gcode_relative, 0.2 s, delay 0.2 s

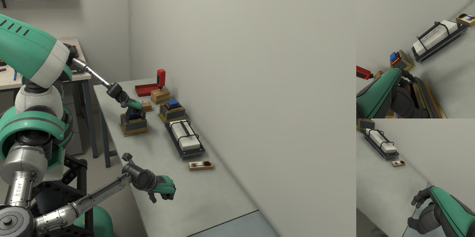R 410 -317 191, 0 0 -100, 95 30 0, 30, tips 15 25 124, 24 69 126, 6 70 125, -10 40 66, -22 39 59. L 410 286 97, 0 1 -100, -99 -16 0, 53, tips 14 0 124, 15 -92 125, 6 -45 63, -10 -43 56, -22 -42 51. Base. Camera 244 -912 1005, 26 76 -59, 96 -26 8

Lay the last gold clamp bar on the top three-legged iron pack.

T1 G91 G1 X0.0 Y0.0 Z0.0 A0.0 B0.0 C0.0 S29.9
T2 G91 G1 X-0.1 Y-0.3 Z7.3 A0.0 B0.0 C0.0 S28.4
T2 M100 (thumb) 0.0 -2.8 0.0
T2 M100 (index) 0.1 2.4 0.1
T2 M100 (middle) 0.0 0.2 -2.3
T2 M100 (ring) 0.1 0.0 -2.3
T2 M100 (little) 0.3 -0.5 -2.2
